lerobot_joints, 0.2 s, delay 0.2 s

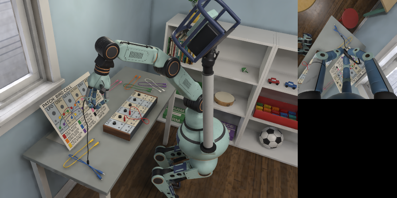R joints -47 26 35 -10 93 49, 453 401 1160, 22 18 -96, 97 -12 20, 12, tips 0 -19 148, 11 3 147, -11 3 146. Torso joints 122. Base. Camera 166 1193 1787, 6 -81 -58, -99 -12 7
{"j1.pos": -46.9, "j2.pos": 26.4, "j3.pos": 35.5, "j4.pos": -10.3, "j5.pos": 93.2, "j6.pos": 49.0, "grip.pos": 9, "thumb_x.pos": 0.0, "thumb_y.pos": -19.4, "thumb_z.pos": 147.9, "index_x.pos": 11.0, "index_y.pos": 3.1, "index_z.pos": 146.6, "middle_x.pos": -11.4, "middle_y.pos": 2.9, "middle_z.pos": 146.5, "t1.pos": 121.7, "forward.pos": 0.0, "left.pos": 0.0, "turn_left.pos": 0.0}

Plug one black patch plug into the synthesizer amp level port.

{"j1.pos": -50.6, "j2.pos": 26.4, "j3.pos": 31.3, "j4.pos": -11.7, "j5.pos": 98.1, "j6.pos": 51.3, "grip.pos": 0, "thumb_x.pos": 0.0, "thumb_y.pos": -17.7, "thumb_z.pos": 147.4, "index_x.pos": -4.8, "index_y.pos": -1.0, "index_z.pos": 138.7, "middle_x.pos": 4.7, "middle_y.pos": -1.2, "middle_z.pos": 137.8, "t1.pos": 121.6, "forward.pos": 0.0, "left.pos": 0.0, "turn_left.pos": 0.0}
